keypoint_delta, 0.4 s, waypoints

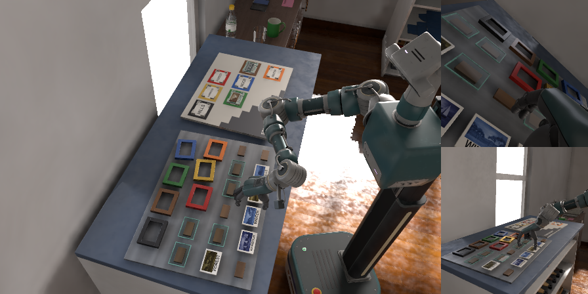R 120 1077 684, 0 100 2, -97 0 24, 75, tips 15 2 124, 24 92 125, 6 92 125, -10 40 66, -21 39 60. Base. Camera 1144, 1 75 66, 100 -1 0

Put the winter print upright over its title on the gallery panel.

R501519483495499500504499497t500500500i500500500m500500500r500500499l500500500 B499499499
